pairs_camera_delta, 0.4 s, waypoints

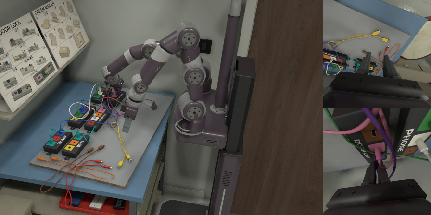R -260 -114 2116, 12 33 94, -96 -21 19, 12. L -154 85 1553, -29 81 50, -9 50 -86, 36. Base. Camera 1074, 6 -86 -51

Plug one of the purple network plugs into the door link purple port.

R: position x=-6 y=-3 z=+3 rotation rx=-0.1 ry=+0.2 rz=+0.0 grip=-10 | L: position x=+0 y=+0 z=+0 | base forward=+0 left=+0 turn_left=+0.0
